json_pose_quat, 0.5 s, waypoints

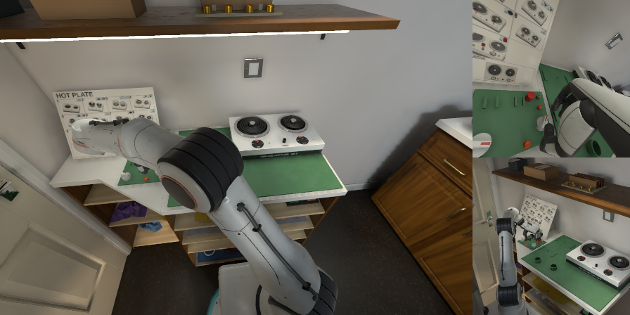R 568 419 60, 0 -1 -100, 78 -62 1, 20, tips 24 38 154, 24 96 156, 9 62 106, -15 57 94, -30 56 85. Base. Head -7 46. Camera 21 149 631, 69 -8 -72, -12 -99 0
{"arm": {"position": [0.568, 0.419, 0.060], "rotation": [0.007, 0.901, 0.434, -0.003], "gripper": 0.020, "thumb": [0.024, 0.038, 0.154], "index": [0.024, 0.096, 0.156], "middle": [0.009, 0.062, 0.106], "ring": [-0.015, 0.057, 0.094], "little": [-0.030, 0.056, 0.085]}, "base": [0.000, 0.000, 0.000], "head": [-0.120, 0.800]}

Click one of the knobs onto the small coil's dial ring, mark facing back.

{"arm": {"position": [0.568, 0.417, 0.030], "rotation": [-0.001, 0.899, 0.438, 0.000], "gripper": 0.019, "index": [0.024, 0.095, 0.156]}}
